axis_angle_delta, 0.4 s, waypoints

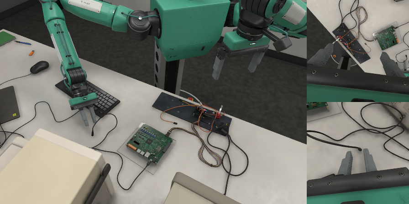R 353 -552 57, 69 9 -71, 37 -90 25, 26. L 571 -85 416, 0 0 -100, 0 -100 0, 110. Camera 955 -455 806, -63 20 -75, 29 96 1

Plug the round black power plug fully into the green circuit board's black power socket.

right position: 2.6 -0.1 -2.9
left position: 0.0 0.0 0.0; rotation: -0.68 -0.72 0.10 0.1
